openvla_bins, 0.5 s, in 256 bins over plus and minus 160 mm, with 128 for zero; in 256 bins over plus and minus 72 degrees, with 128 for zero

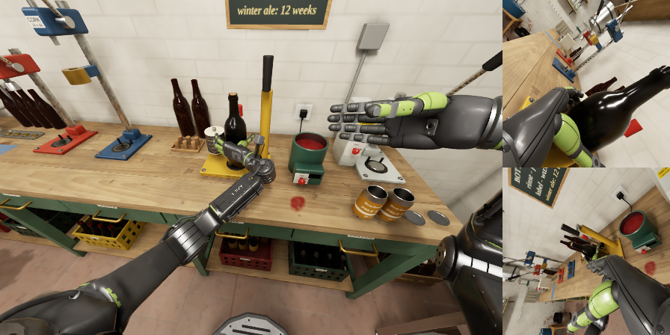R 154 -85 254, -100 -2 7, 8 -30 95, 96, tips 15 -12 123, 21 106 124, 4 106 125, -13 107 122, -28 104 102. L -68 -126 664, -4 -67 74, 100 -3 2, 96, tips 14 27 115, 21 -115 119, 4 -115 120, -12 -115 116, -28 -113 96. Camera 513, 0 -75 -66

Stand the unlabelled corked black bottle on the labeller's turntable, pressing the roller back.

128 128 128 128 128 128 255 128 128 128 128 128 128 128 128 128 128 128 128 128 128 128 128 135 120 128 128 128 255 129 126 128 128 128 128 128 128 128 128 128 128 128 128 128
